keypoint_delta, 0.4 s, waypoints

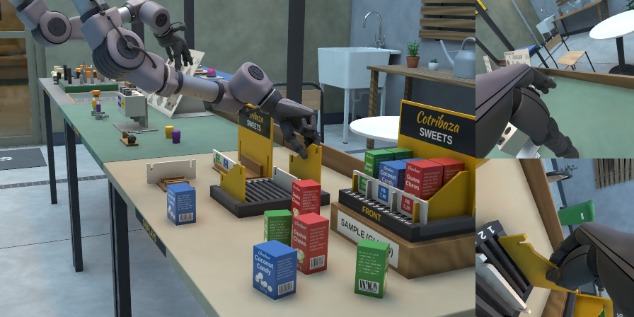R 168 347 1404, 29 82 -50, 87 -1 50, 0, tips 15 40 124, 21 54 125, 5 54 125, -12 42 56, -28 39 51. L -183 208 2041, 19 97 13, -21 17 -96, 96, tips 15 12 123, 26 -105 124, 5 -106 125, -16 -106 122, -40 -102 103. Base. Camera 460, 0 25 97, 100 -1 0

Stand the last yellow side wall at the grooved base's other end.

R502503501496500500496500499t504527488i499484493m500488493r500499500l500500500 L500500500500500500501500500 B500500500
